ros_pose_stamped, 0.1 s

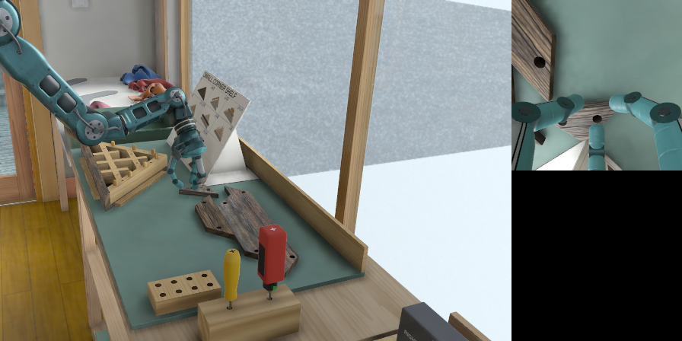R 548 69 58, 0 0 -100, -36 93 0, 34, tips 0 -25 152, 22 12 152, -22 13 153. Base. Camera 99 -1331 725, 39 83 -39, 91 -41 4
pose: {position: {x: 0.5481, y: 0.0687, z: 0.0577}, orientation: {x: -0.181, y: 0.983, z: -0.002, w: 0.000}}
gripper: {position: 0.0337}
thumb: {thumb_x: 0.0000, thumb_y: -0.0251, thumb_z: 0.1523}
index: {index_x: 0.0216, index_y: 0.0125, index_z: 0.1522}
middle: {middle_x: -0.0219, middle_y: 0.0126, middle_z: 0.1526}
base: {forward: 0.0000, left: 0.0000, turn_left: 0.000}

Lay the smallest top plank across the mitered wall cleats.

pose: {position: {x: 0.5522, y: 0.0704, z: 0.0577}, orientation: {x: -0.237, y: 0.971, z: 0.002, w: -0.001}}
gripper: {position: 0.0341}
thumb: {thumb_x: 0.0000, thumb_y: -0.0252, thumb_z: 0.1523}
index: {index_x: 0.0215, index_y: 0.0130, index_z: 0.1522}
middle: {middle_x: -0.0227, middle_y: 0.0130, middle_z: 0.1530}
